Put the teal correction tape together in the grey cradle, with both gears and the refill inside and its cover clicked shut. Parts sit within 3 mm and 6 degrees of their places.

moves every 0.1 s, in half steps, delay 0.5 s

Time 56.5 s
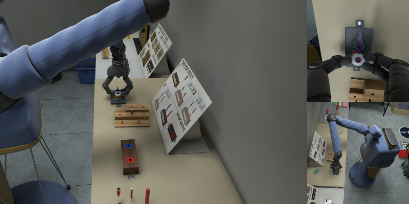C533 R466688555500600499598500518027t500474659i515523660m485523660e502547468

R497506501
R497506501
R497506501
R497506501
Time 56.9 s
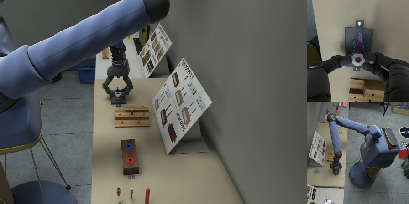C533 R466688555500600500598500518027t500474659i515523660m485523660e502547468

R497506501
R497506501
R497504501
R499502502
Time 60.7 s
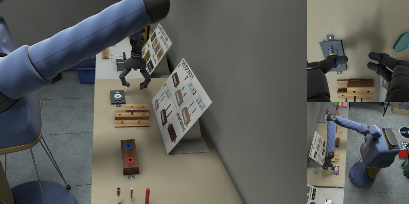C533 R491681568499600500600501499053t500462662i515537665m485537665e502547468

R572514516500534496500
R558514512500530496500
R538516507499522497500
R523514505501514498500
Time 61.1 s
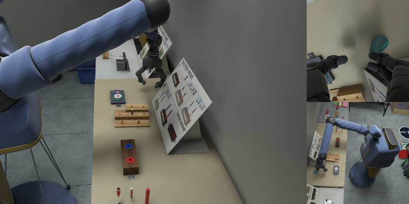C533 R513682576498600500597501476054t500461663i515537665m485537665e503553473

R510510504
hold
R497498501
hold
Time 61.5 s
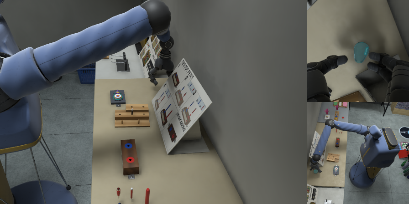C533 R528685579499600500588501453054t500461663i515537665m485537665e505560477

R497500501498502499500
R496510502498508499500
R495520504500514500500
R498522503500512500500
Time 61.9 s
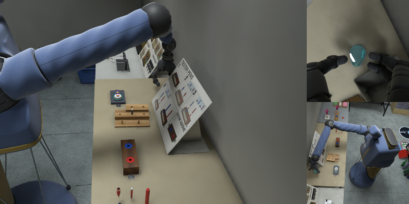C533 R531687579500600500587501450054t500461663i515537665m485537665e506563478

R499516502t500502497i500497495m500497495
R496514502t500502500i500499500m500499500
R496512502t500504499i500498500m500498500
R497510501t500501499i500500499m500501500
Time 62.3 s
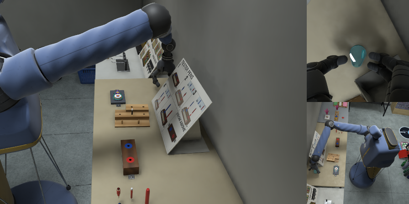C533 R530689580500600500584500447054t500461663i515537665m485537665e506563478

R498506499t500501500i500498498m500498498
R498504499t500502501i500496498m500496498
R497502501t500499499i500500498m500499497
Rt500500499i500501500m500501500
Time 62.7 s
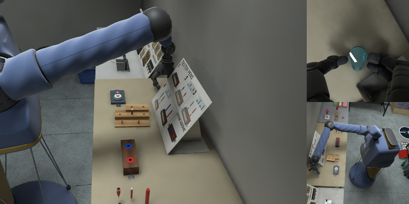C533 R530693580500600500582500443051t500463662i515536663m485536663e507567479

Rt500501498i500499500m500500501
Rt500503497i500497498m500498499
Rt500504497m500497498
Rt500502499
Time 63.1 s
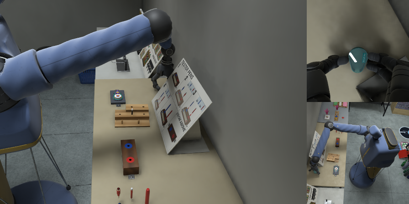C533 R530695580500600500582500443046t500465662i515533662m485533662e507568479

Rt500505499i500495499m500496499
Ri500494499
Rt500505498
Rt500506498i500493499m500496499
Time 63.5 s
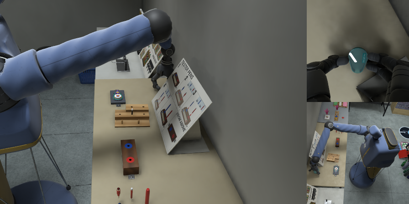C533 R530695580500600500582500443045t500466659i515533660m485533661e507568479

Ri500493498
Rt500507497m500495498
hold
hold
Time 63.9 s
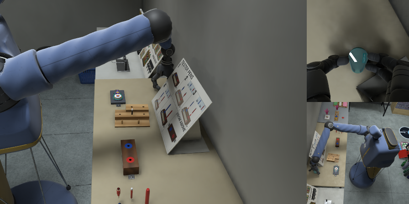C533 R530695580500600500582500443044t500466659i515533660m485531660e507568479

R497486501
R493472503500502500500
R485456509500510500500
R473450514500520500500
R456456518500532500500
R439464519500546500500
R429474513498558499500
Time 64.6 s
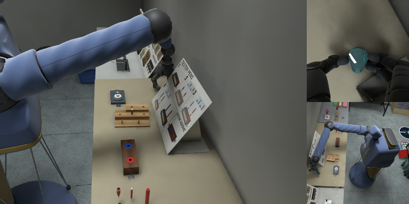C533 R530694580500600500582500443043t500466659i515533661m485531660e507568479

R425480503497566501500e502508501
R427488493499570502500e499492495
R429494485500570500500e501490487
R433496475500570500500e507500481
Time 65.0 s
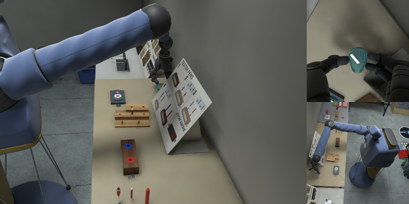C533 R525685582500600500573500432043t500466659i515533661m485531660e506564478

R435498472499570502500e504492482
R437500469499570502500e504494482
R435502468499570502500e512508477
R435504465499568502500e508502479
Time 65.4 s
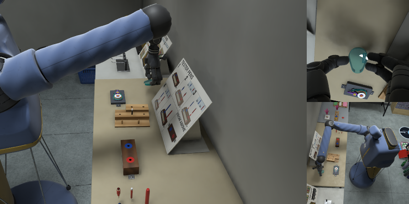C533 R510681583500600500534500406043t500466659i515533661m485531660e506563477

R438502464499568502500e502492485
R438504464499570502500e506502483
R438506464499570502500e514520481
R439508462499570502500e513520482
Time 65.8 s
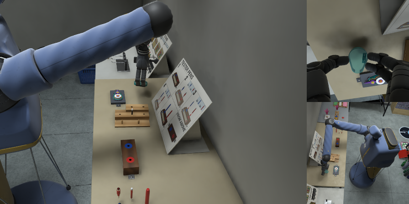C533 R496681577501600500483501401043t500466659i515533661m485531660e507560473

R440508463499568502500e500490488
R445510467499562502500e497488493
R449510471499556502500e504504493
R461514479499542502500e510522495
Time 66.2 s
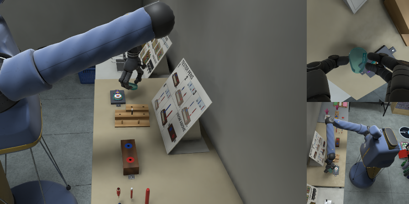C533 R483682569501600500436501423043t500466659i515533661m485531660e508560468

R478514486499526502500
R490508494
hold
R497498501
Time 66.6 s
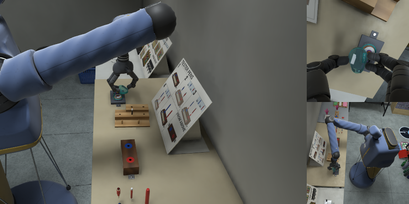C533 R471684561501600501407501462043t500466659i515533661m485531660e509560466

hold
Rt500509497i500491498m500493497
R498502499500502500500t500514495i500488496m500489495
R498504499t500516493i500486495m500488494
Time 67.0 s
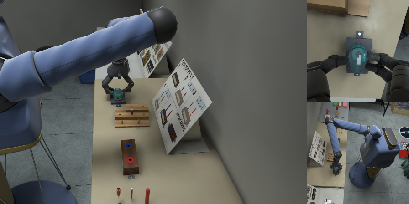C533 R466687557500600500401500483043t500466659i515533661m485531660e510563465

R498506499t500517493i500485495m500487495
R498506499
R497506501
R497506501t500515493i500487495m500488495
R497506501t500512494i500489496m500491496
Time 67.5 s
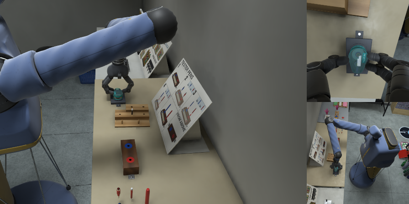C533 R466688557500600500401500484043t500466659i515533661m485531660e510563465

R497504501
R499504502t500513494m500490496
R499508502t500515494i500487496m500489495
R497508501t500516493i500486495m500488494
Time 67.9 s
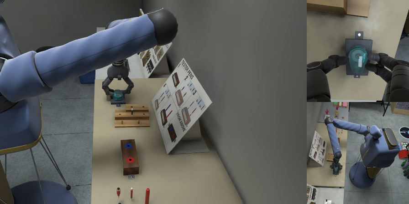C533 R466689557500600500401500484043t500466660i515533661m485530660e511564465

R497510501t500517493i500485495m500487494
R497514501
R497516501
R497518501i500485495m500487496
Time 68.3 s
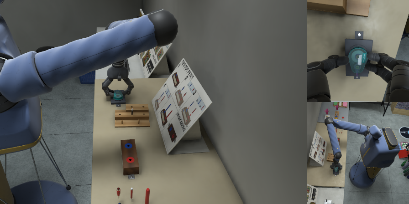C533 R466690557500600500401500484043t500466659i515533661m485531660e511565465

R497520501
hold
hold
R497512501
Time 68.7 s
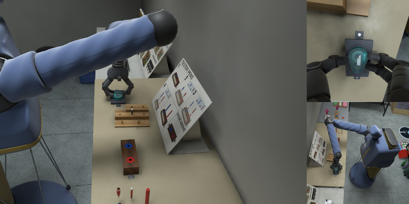C533 R466691557500600500401500484043t500466659i515533660m485531660e511565466

R497506501
R497500501
R497496501
R497494501
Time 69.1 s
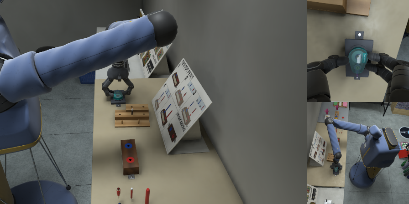C533 R466691557500600500401500484043t500467658i515533660m485531660e511566466

R497492501
hold
Rt500515493i500486495m500489495
Rt500512495i500488496m500491496
hold
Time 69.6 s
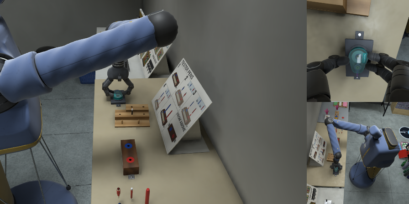C533 R466691557500600500401500484043t500467659i515533661m485531660e511566465

hold
R497500501
R497502501
R497504501
R497504501t500510496i500491497m500493497
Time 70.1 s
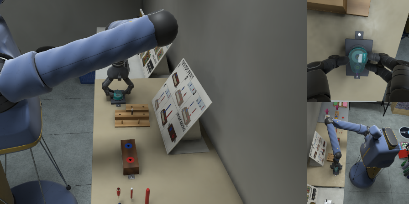C533 R466690557500600500401500484043t500467659i515533661m485531660e511565465

Rt500503499i500497499m500498499
Rt500499500i500501500m500501500
R497500501t500497500i500502500m500502500
Rt500496500i500504502m500504500
Rt500495502i500505505m500505502
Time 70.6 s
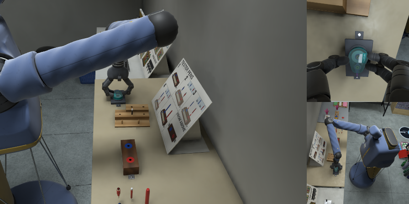C533 R466690557500600500401500484043t500467659i515533661m485531660e511566465

Rt500496503i500505506m500505504
Rt500498503i500501502
hold
Rt500501501
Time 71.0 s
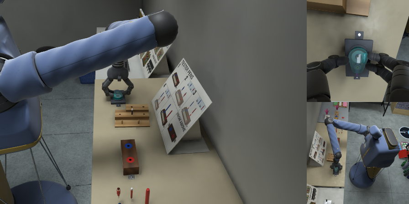C533 R466691557500600500401500484045t500466659i515534661m485531660e511566465

Rt500501500
R499496502t500500501
R499492502
R497486501
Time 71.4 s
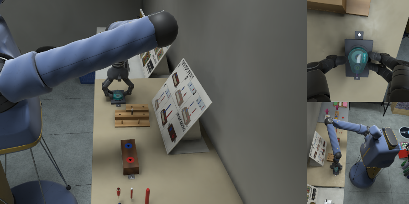C533 R466691557500600500401500484056t500460662i515539666m485537664e511566465

R497478501
R497466501e493478496
R497454501t500500499e491468492
R497440501e489462487
